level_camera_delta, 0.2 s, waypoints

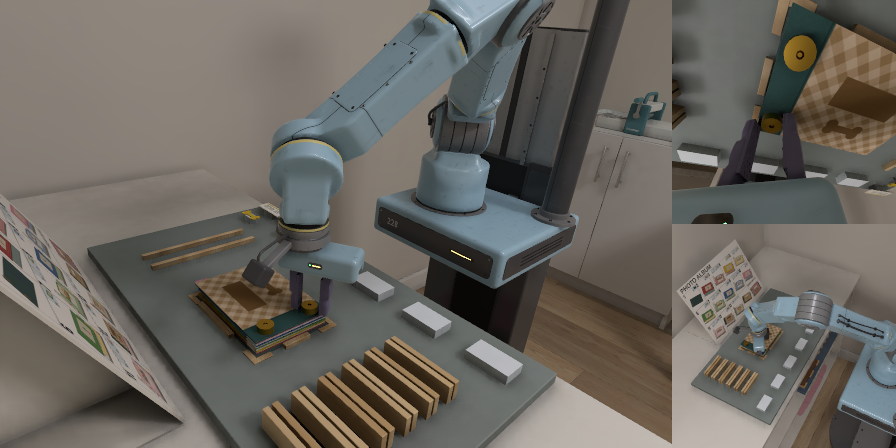R -25 354 529, 0 100 0, -95 0 30, 28. Base. Camera 410, 3 41 91, 100 -6 0

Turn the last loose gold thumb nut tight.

R500499494500445500500
